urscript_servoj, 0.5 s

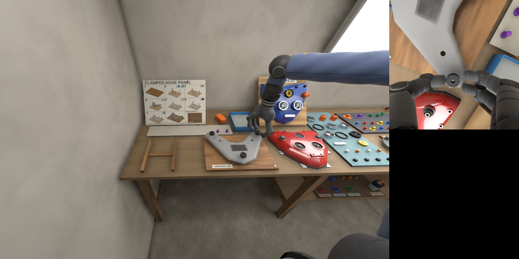R joints 122 62 -125 111 -79 11 123, 673 -476 80, 0 1 -100, 98 21 0, 31, tips 0 -28 158, 15 26 160, -15 26 160. Torso joints 621. Base. Camera 139 -23 598, 76 -13 -64, -17 -99 -1
servoj([2.1337, 1.0871, -2.1858, 1.9373, -1.3805, 0.1946, 2.1530])
rq_move(202)
set_thumb([0.000, -0.028, 0.158])
set_index([0.015, 0.026, 0.160])
set_middle([-0.015, 0.026, 0.160])
set_torso([0.621])
set_base([0.000, 0.000, 0.0000])

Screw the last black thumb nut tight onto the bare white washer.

servoj([2.0840, 0.8971, -2.1658, 1.8353, -1.3123, 0.2492, 1.9792])
rq_move(204)
set_thumb([0.000, -0.026, 0.158])
set_middle([-0.015, 0.027, 0.160])
set_base([0.000, 0.000, -0.0003])
